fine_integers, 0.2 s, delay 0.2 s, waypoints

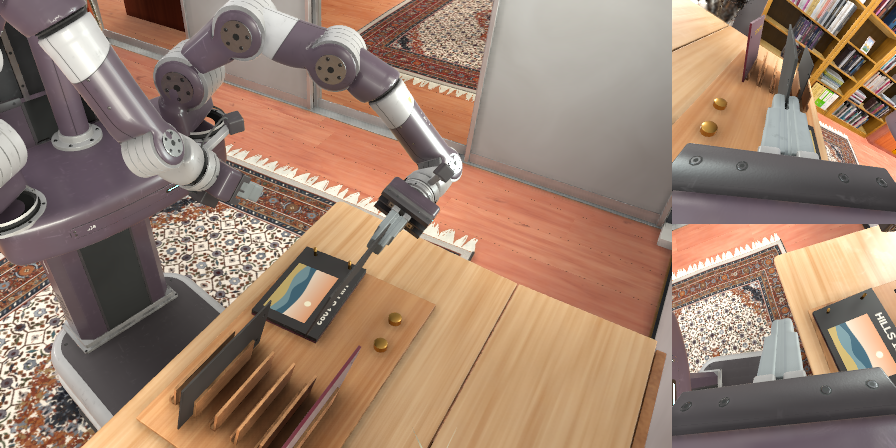R 303 124 164, -2 71 -71, 100 2 0, 0. L 510 209 124, 16 -98 -10, -91 -19 36, 2. Base. Camera 922 -336 741, -52 56 -65, 73 69 1
30299,12426,16408,-17390,-17730,-7206,0,51018,20885,12442,15429,-8750,10137,242,0,0,0

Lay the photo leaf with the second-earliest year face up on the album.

30322,12335,16505,-17533,-17718,-7138,32,48807,21210,11064,16071,-6220,7896,0,32,-59,10
